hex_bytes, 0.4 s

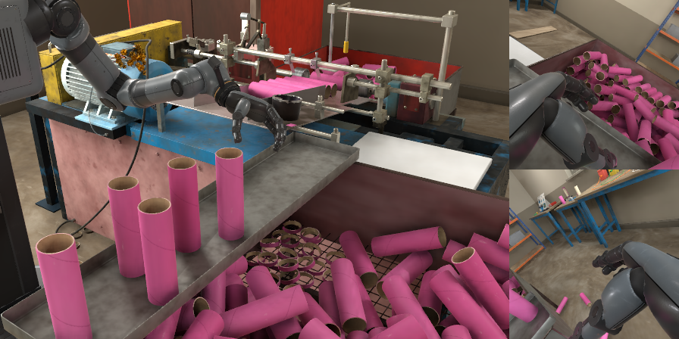R -595 475 698, 88 45 -12, -18 8 -98, 96, tips 17 -13 122, 29 106 123, 6 107 125, -18 107 121. L 6 477 1103, 6 51 -86, -99 -9 -12, 74, tips 17 -1 123, 28 -92 125, 6 -92 125, -17 -92 121. Base. Camera 847, 0 45 89, 100 1 0

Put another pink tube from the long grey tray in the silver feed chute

800800800800800800000800800800800800800800800800800800800921A33B986C7A749683AE800800800800800800800800800800800800800800800
